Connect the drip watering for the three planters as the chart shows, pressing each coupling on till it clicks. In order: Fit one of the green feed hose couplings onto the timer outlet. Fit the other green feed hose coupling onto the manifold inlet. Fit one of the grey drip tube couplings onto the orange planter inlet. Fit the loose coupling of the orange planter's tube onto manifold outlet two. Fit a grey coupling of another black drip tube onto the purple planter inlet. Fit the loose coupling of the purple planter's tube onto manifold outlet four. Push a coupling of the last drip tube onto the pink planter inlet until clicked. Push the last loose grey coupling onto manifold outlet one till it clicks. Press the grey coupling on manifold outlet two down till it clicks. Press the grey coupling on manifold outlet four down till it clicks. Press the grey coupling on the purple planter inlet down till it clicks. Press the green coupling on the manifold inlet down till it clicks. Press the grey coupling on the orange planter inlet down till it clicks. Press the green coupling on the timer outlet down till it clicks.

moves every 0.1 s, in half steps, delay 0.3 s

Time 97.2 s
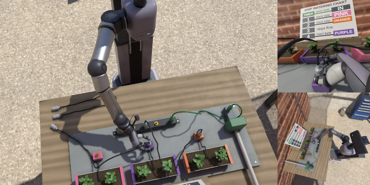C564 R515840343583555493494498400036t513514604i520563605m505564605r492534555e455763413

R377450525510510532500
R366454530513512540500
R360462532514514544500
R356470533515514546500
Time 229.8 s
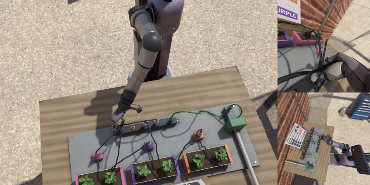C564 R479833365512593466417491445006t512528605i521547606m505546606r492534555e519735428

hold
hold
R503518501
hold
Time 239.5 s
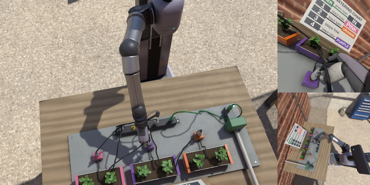C564 R516833344528595489492491401013t513526604i520551605m505552605r491533555e493742424

hold
Rt500504499
Ri500499500
hold
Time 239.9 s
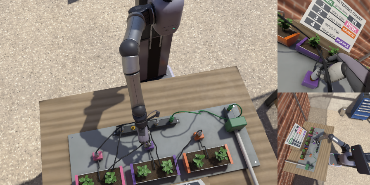C564 R516833345528595489492491401008t513530603i520550605m505550604r491534553e493742424

Rm500498500
Rt500504499
R503504503
R503510503
R503518503i500499500
R503522503
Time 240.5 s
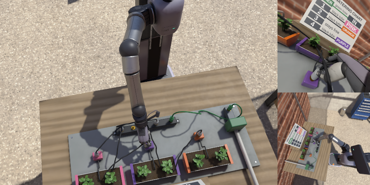C564 R516833344528595489492491401007t513530603i520549605m505550604r491534553e493742424

R505528502t500504499
R503530503
R503534503
R501536504
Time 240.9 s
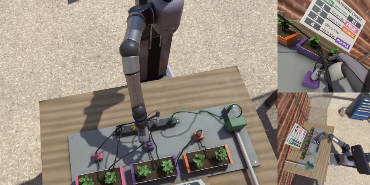C564 R517834344528595488492490401007t514530603i520549605m505551605r491534553e494743424

R501536502
hold
hold
hold
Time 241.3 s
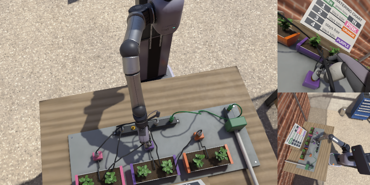C564 R517835344529595488492490401008t515530603i520550605m505552605r491534553e494744424

R501514502
R501502502
R499492503t498501500i499501500m500498499
R499486503t498494501i500506500m500503500r500500502
R499486503t498490501i500509500m500507500
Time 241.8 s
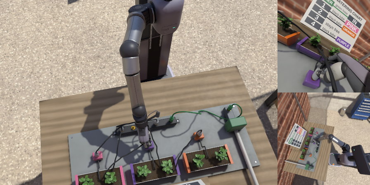C564 R517836345529595488492490401008t515530603i520550605m505552605r491534553e494745424

Rt499489501i500508500m500508500r500500502
Rt499493500m500506500
Rt500497500i500502500m500504500r500500501
hold
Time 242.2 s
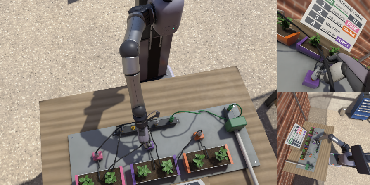C564 R517835345528595489492491401017t513525604i520555605m506555605r491534554e493743424

hold
Rm499500500
Rm499499500
R503496501
R509490495m500499500
R514480486m500499500
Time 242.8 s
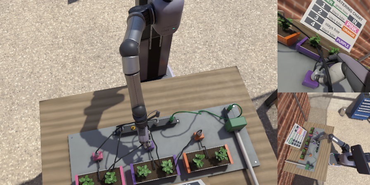C564 R517834345528595489492491401029t513519604i520560605m505562605r491534556e493742424

R523464470
R529448457
R523426442499498498500
R515408432m501499500
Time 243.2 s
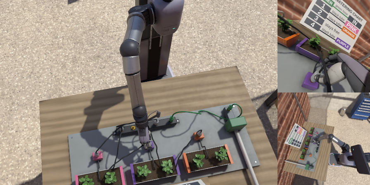C564 R518833343528595489492491401029t513519604i520560605m505561605r491534556e494742424

R505396434
R501394446
R506410481e493474511
R515428518
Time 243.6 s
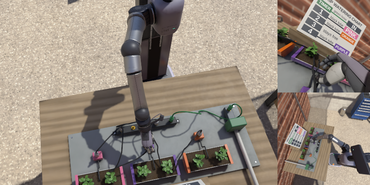C564 R521822335529595489492491401028t513519604i520560605m505560605r491534556e495743424

R529452566
R539470603
R545486629
R543496642500500500500
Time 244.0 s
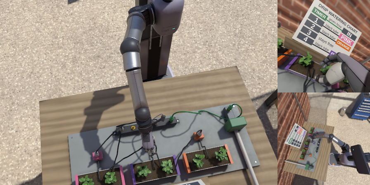C564 R522809331529595489493491401028t513519604i520560605m506559605r491534556e494740425

R541510641
R537526636501500497500
R536550623501498497500
R536572611500496496500
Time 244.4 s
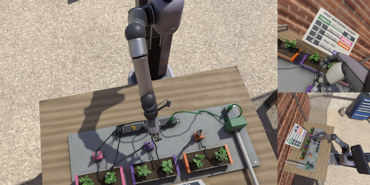C564 R529807349529595489493491401028t513519604i520560605m506559605r491534556e500724433

R537588597500496496500
R538598584500496496500
R543592567500496496500
R547580551
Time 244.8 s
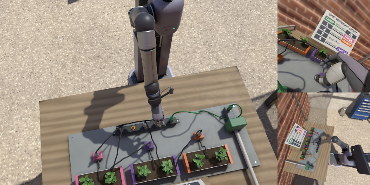C564 R534814367531594489494491401028t513519604i520560605m506559605r491534556e510716439

R551562534
R553546521
R545530513
R535520508
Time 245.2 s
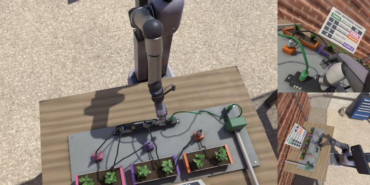C564 R540828377533594490495491401028t513519604i520560605m506559605r491534556e519722436

R522510507
hold
hold
hold
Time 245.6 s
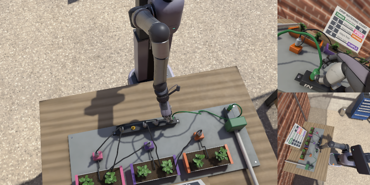C564 R547833379533594490495491401028t513519604i520560605m506559605r491534556e526727435

hold
R503500501t500504500i500498500m500498500
R504500500t501517496i499492498m499492497r500500498
Rt500504500i500495500m500495500r500500499
Rt500502501m500496501
Rt500493502i501499501m500498502r500500501
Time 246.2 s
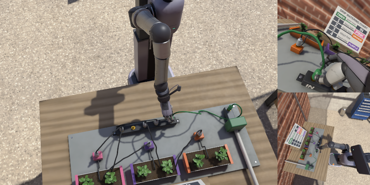C564 R548834379533594490496491401027t513519604i520559605m506559605r491534556e527727435

Ri500496500m500496500
Rt500497500i500496500m500494500
Ri500495500m500494500
Ri500496500m500500499
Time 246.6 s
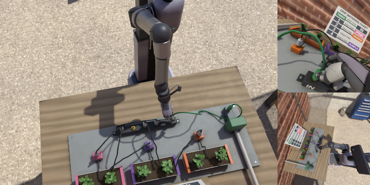C564 R548834379533594490495491401016t513525605i520554605m505553606r491534555e527728435

Ri500495500m500502499
Ri500495500
Ri500495500
Rt501512497i499495498m500495498r500500499
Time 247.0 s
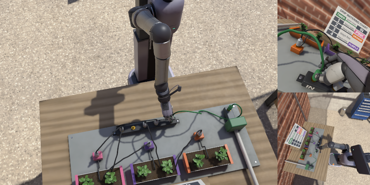C564 R548834379533594490496491401014t513522605i520549605m505549606r491534556e527728435

Rt503529489i497488494m499487494r500500498
Rt506541476i495481488m498480488r500500497
Rt504535480i495484491m498482490
R500506504t503526486i497491495m499483491r500500498
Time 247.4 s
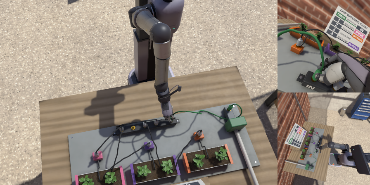C564 R548834379533594490496491401010t513524604i520544605m506550605r491534555e527728435

R499514503t502520490i498493497m498485493r500500498
R499520503t502516494i498496499m499486495r500500498
R500526504t502510497i499498500m502489496r500501498
R501532504t501505499i499499500m503491497r500501499
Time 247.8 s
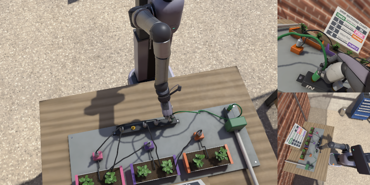C564 R548833379533594489495490401000t513534602i519537602m505550605r491534552e527727435

R503536503t500501500i500499500m502493498r500500501
R503538503
R503536503
R501534502
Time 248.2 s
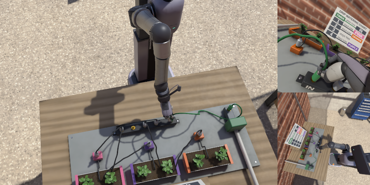C564 R548834379534593488495489401000t513533603i519540604m504550606r491535550e528728434

Rr500500501
hold
hold
hold
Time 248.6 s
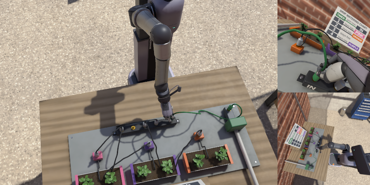C564 R549835379534593488495489401002t515530604i519539604m506550606r491534551e528730434

R499518503
R497504503r500500501
R495496504t498502500i501504501m499497499
R495488504t498495501i502513502m499504500r500499502
R495488504t498490500i501518501m500509499r500499503
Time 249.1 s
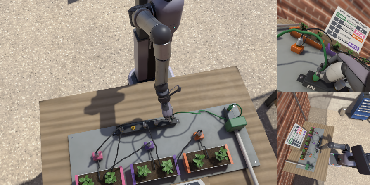C564 R549836379534593488495489401003t515529604i519539604m506550606r491534552e528730434

Rt498489500i501517500m500509499
Rt499493500i499510500
Rm500502500
hold
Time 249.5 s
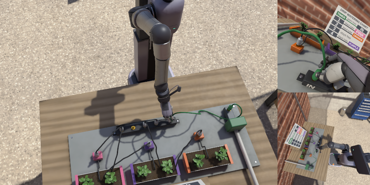C564 R548835379533594490495491401019t513523604i521553605m505556605r491533555e527728434

hold
Rt500501500
hold
R498498501
R492492501499492503500e489496500
R482484498500484504500e471488498
R476466494498472507500
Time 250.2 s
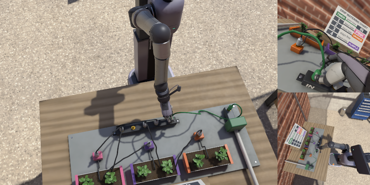C564 R548834379533594490495491401028t513519604i520560606m505560605r491533556e527728435

R478446487498464511500
R496420474496460512500
R522398462496460512500
R552396450496466512500
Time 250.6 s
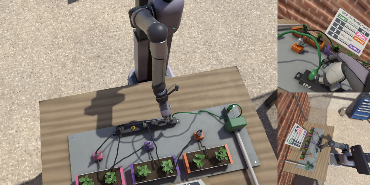C564 R545831379532594492504490401028t513519604i520560606m505560605r491533556e524726434

R577408445497472510500
R602434442498480507500
R621458441
R634478441499492503500
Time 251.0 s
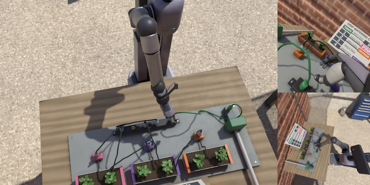C564 R548818373527596497524490404028t513519604i520560606m505560605r491533556e513720437

R641492444499494503500
R637512461499490503500
R626532482497486503500
R603560508498480505500
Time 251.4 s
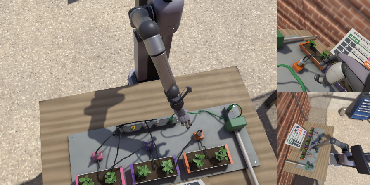C564 R566811364525597498532490406028t513519604i520560606m505560605r491533556e514723435

R582578524498476505500
R551584521498478505500
R525578510498482505500
R501566491
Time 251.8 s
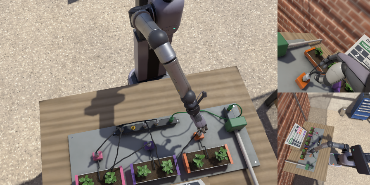C564 R584817360522598500539491408028t513519604i520560606m505560605r491533556e525733431

R486556480499492503500
R481542477
R483534483
R489520489
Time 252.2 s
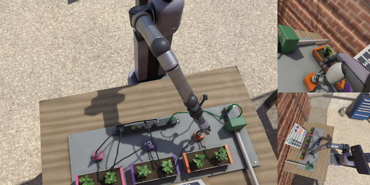C564 R588828361520598501547491412028t513519604i520560606m505560605r491533556e528744428

Rr500501500
hold
hold
hold
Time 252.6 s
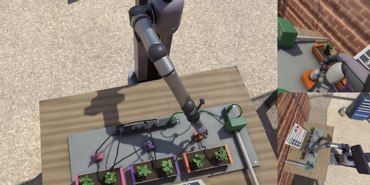C564 R585833358519598501549491413028t513519604i520560606m505560605r491533555e525750425

Rt500504500i500497500m500499500
Rt501517496i499491498m500492498r500500499
R501500502t500504499i500497499m500498499r500499500
Rt501516495i499491498m500492498r500500499
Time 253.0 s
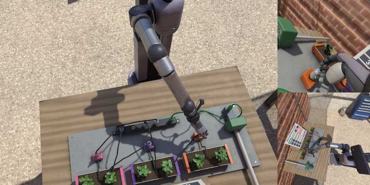C564 R585833358519598501549491413028t513519604i520560606m505560605r491534555e525751425

Rt503523490i499487496m499488496r500500498
R501500502t504532482i498482493m499483492
Rt503524487i499487495m499486494r500500498
Rt503519490i499490496m500488495r500500498
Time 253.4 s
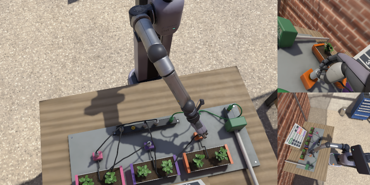C564 R585833358519598501549491413006t514533602i519551604m505553603r491534554e525751425

R501504502t502515493i499493498m500489496r500500498
R501510504t502510496i499498500m500490497r500501498
R502516506t501507498i499499501m500492498r500500499
R502524506t501503499i500501501m500494498r500500501
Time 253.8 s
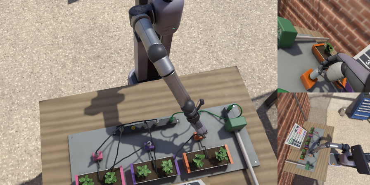C564 R585833358519598501549491413000t513537601i519543602m505552604r491534551e525751425

R500530506t501501500i500502501m501495498
R500536506t501499501i500503501m501495499r500499502
R500542506
R500546506
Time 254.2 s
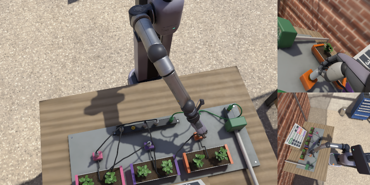C564 R586833358520598500549490413000t512537601i519543603m504552605r491535550e525752425

R500548506
hold
hold
R499536503
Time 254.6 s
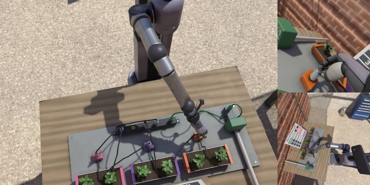C564 R586834358520598499549489413003t512534603i519545603m505553606r491534552e525753425

hold
hold
R498516501
R498504501r500500501
R497494499t499501500i500503501m499497499r500500502
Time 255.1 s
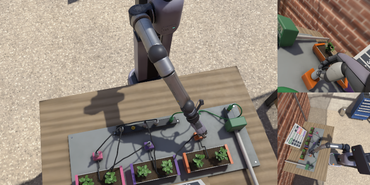C564 R586836359520598499549489413007t514531604i519546604m506553605r491534552e526754425

R497488499t499494500i500509501m499503499r500500503
R498488501t499489501i501512502m500506500r500500503
Rt499489500i500510500m500507500r500500503
Ri500505500
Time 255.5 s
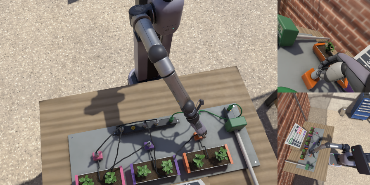C564 R586835359519598500549490413007t514530604i519547604m506553606r491534552e525753425

Rt500497500i500502500
Rr500500501
hold
hold
